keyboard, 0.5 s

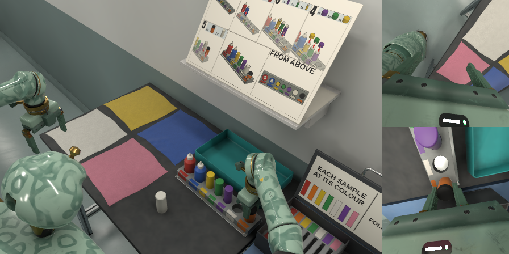R 192 890 611, 0 100 0, 74 0 67, 35. L -461 740 787, 1 100 -1, 47 0 88, 110. Base. Camera 962, 0 66 75, 100 0 0

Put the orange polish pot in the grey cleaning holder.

R> f4 x5
